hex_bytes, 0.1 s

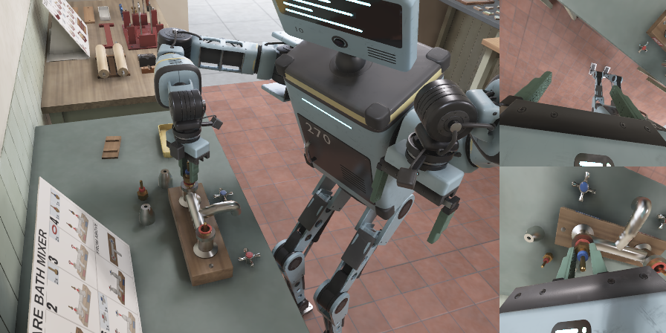R -121 715 868, 0 100 0, 75 0 -66, 26. L 296 508 532, 0 100 0, -62 0 79, 110. Base. Camera 850, 3 62 79, 100 -5 0

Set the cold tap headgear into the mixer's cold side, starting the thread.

8018017FB7FF8009EEFFF800800800800800800000800800800
